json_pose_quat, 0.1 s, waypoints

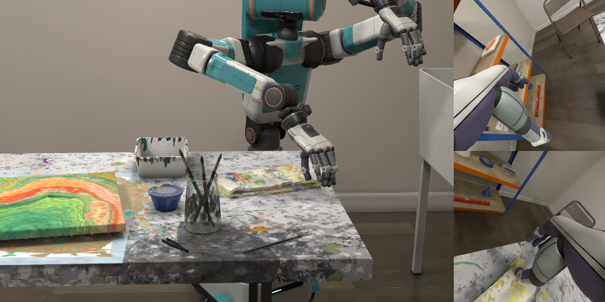R 692 -367 788, 7 2 -100, 98 16 8, 56, tips 15 12 122, 21 83 123, 4 83 123, -13 83 120, -27 84 106. L 637 -68 1047, 0 0 -100, -100 0 0, 93, tips 15 10 122, 21 -103 119, 4 -105 123, -13 -106 119, -28 -102 98. Camera 2002 -1551 1355, -79 55 -27, 57 82 0
{"right": {"position": [0.692, -0.367, 0.788], "rotation": [0.021, 0.648, 0.760, 0.031], "gripper": 0.056, "thumb": [0.015, 0.012, 0.122], "index": [0.021, 0.083, 0.123], "middle": [0.004, 0.083, 0.123], "ring": [-0.013, 0.083, 0.120], "little": [-0.027, 0.084, 0.106]}, "left": {"position": [0.637, -0.068, 1.047], "rotation": [0.000, -0.707, 0.707, 0.000], "gripper": 0.093, "thumb": [0.015, 0.010, 0.122], "index": [0.021, -0.103, 0.119], "middle": [0.004, -0.105, 0.123], "ring": [-0.013, -0.106, 0.119], "little": [-0.028, -0.102, 0.098]}}

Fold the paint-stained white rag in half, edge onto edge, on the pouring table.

{"right": {"position": [0.708, -0.366, 0.785], "rotation": [0.016, 0.649, 0.760, 0.019], "gripper": 0.055, "little": [-0.027, 0.085, 0.106]}, "left": {"position": [0.637, -0.067, 1.047]}}
